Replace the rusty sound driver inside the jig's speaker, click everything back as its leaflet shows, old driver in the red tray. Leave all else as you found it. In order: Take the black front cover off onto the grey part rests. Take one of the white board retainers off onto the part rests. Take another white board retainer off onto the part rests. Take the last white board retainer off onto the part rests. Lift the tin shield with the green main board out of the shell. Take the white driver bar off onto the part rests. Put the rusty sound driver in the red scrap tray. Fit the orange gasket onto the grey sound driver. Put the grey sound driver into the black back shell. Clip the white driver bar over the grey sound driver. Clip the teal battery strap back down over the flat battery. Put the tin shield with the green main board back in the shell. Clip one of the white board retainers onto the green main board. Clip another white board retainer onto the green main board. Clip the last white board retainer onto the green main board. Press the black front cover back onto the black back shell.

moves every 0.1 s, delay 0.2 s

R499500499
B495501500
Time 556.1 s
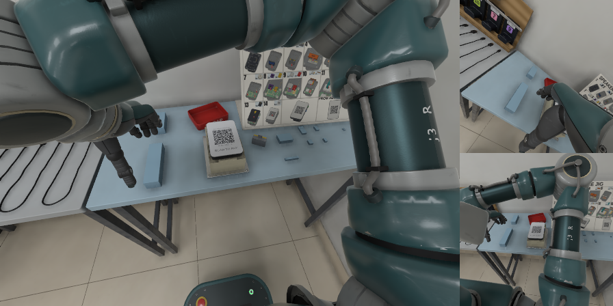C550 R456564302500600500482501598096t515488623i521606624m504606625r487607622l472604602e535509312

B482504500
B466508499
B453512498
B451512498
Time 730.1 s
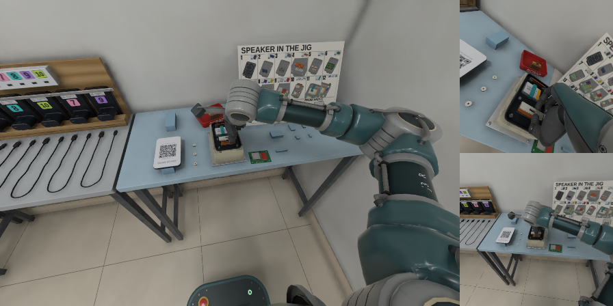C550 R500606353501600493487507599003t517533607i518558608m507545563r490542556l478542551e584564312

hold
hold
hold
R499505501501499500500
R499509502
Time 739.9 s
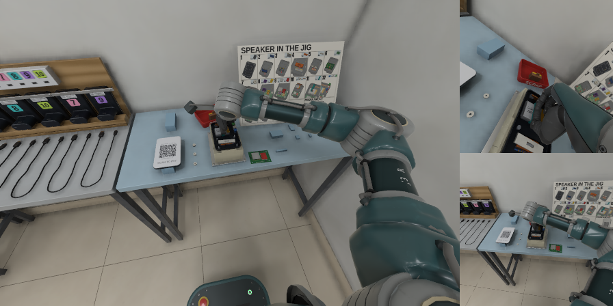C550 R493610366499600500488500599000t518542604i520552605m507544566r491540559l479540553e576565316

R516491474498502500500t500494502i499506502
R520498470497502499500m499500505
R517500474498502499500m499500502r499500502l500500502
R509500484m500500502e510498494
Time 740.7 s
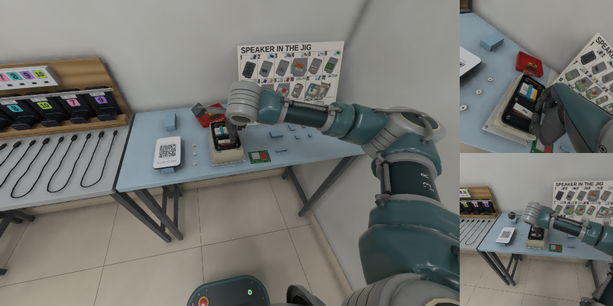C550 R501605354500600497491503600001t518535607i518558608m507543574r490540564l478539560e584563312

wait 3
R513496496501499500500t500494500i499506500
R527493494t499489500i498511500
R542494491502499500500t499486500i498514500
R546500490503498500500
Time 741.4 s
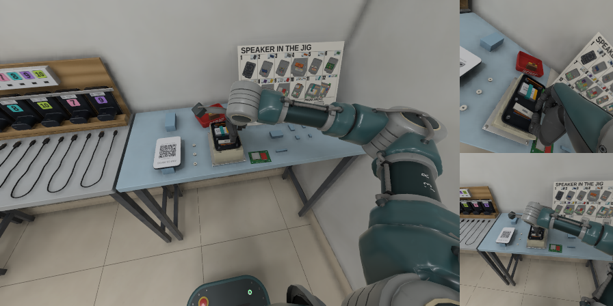C550 R502605353500600497491503600002t518534607i518559608m507544574r490540566l478539560e586562311

R545509490503498500500
R538518492503498500500
R523531495
R508538498501499499500e508509489
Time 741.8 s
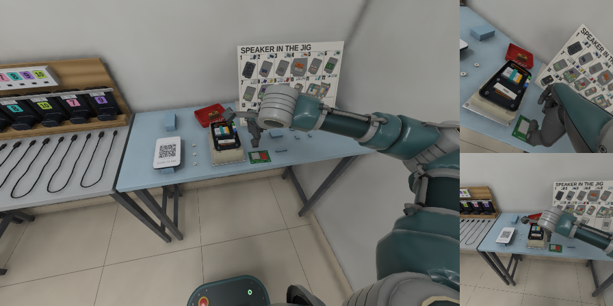C550 R520605351499600501489499599022t517521607i516573608m507544574r490540566l478539560e601562298

R499535499e501507498
R498524500e501505499
R500513499e501505498
R500504499
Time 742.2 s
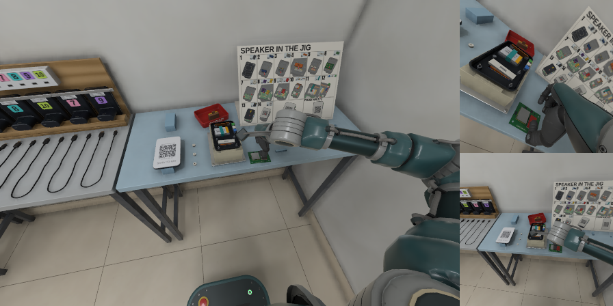C550 R525618350500600502487498599023t517521607i516573608m507544574r490540566l478539560e606565292

hold
hold
hold
R499507498501503500500
R499515497501506500500
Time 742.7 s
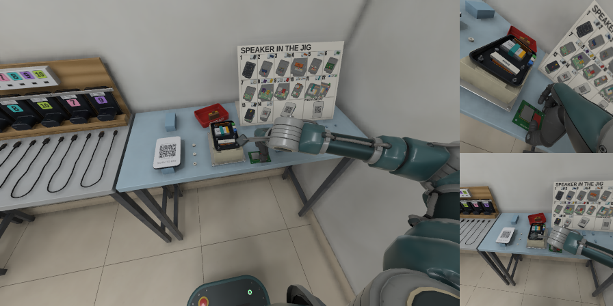C550 R526621350500600502487498599023t517521607i516573608m507544574r490540566l478539560e606566292

R499517497
R499511498500502500500
R500505499
hold
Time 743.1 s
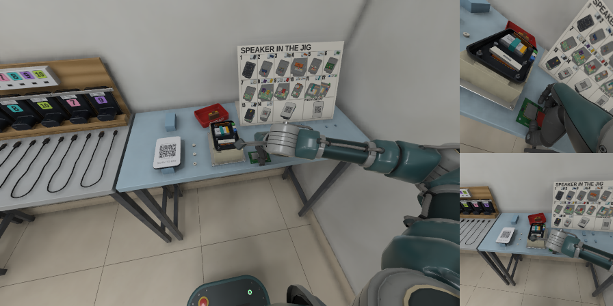C550 R525625349500600503492497600023t517521607i516573608m507544574r490540566l478539560e605569292

R499500499
Rt500503500i500497500
Rt501505500i501495500
Ri501495500
Ri501495500
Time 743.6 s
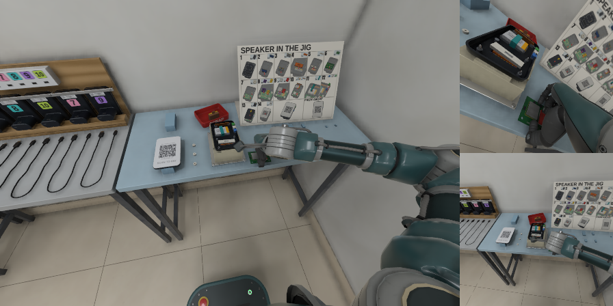C550 R525627349500600503493497600022t517521607i516573608m507544574r490540566l478539560e605569293

Rt500502500i501495500
Ri501495500
Rt499499499i500499499
Rt500502499i500497498m500500498r500501499l501500498
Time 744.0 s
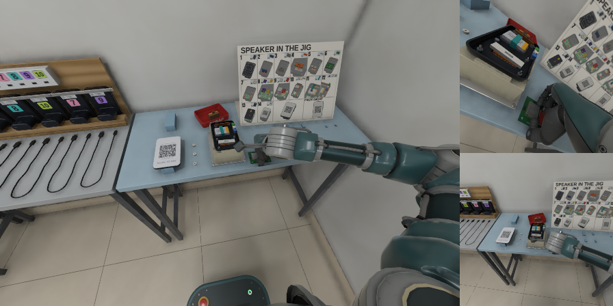C550 R525627349500600503493497600015t518525607i518567608m507544574r490540566l478539560e605569293

Rm500500497r500500497l501500497
R500495499t500504499i500496499m500500497
R500490499i501494499m500500497r500500497l500500498
R499484499t500505498i501493498m500500497r500500497l500501498
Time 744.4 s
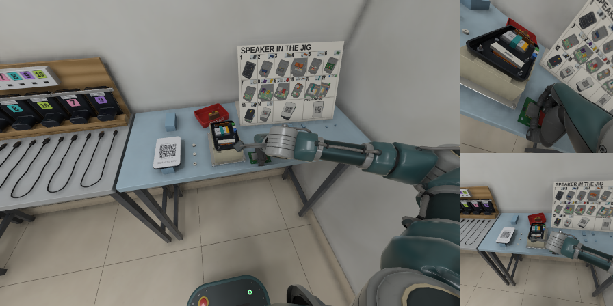C550 R525627349500600503493497600015t517525606i517566608m507544573r490540565l479539558e605569293

R499483499t500506498i501492497m500500497l500501498
R499487499i501491496m500500497r500501497l501501498
Rt501507497m500500497l500501498
hold
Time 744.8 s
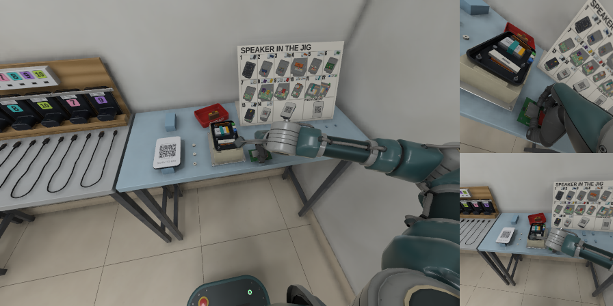C550 R525622349500600503493497600014t517526607i517566609m507544569r490540561l479540555e605568292

Rt501508497i502490496m500500497r500501498l500501498
hold
hold
R499480499t499509496m500501498r500501498l500501498
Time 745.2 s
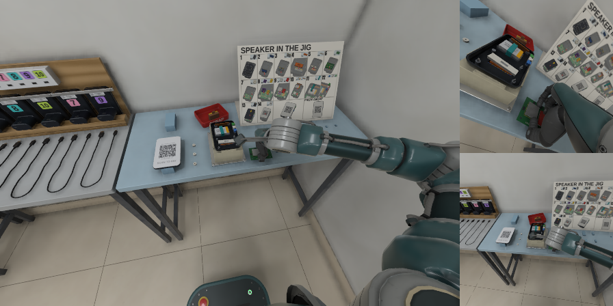C550 R525621349500600503493497600014t518526607i517566608m507544566r490541559l478541553e605567292

R497462499500500501500
R488453501500498503500e499483505
R476460503499496505500
R460473507499494507500
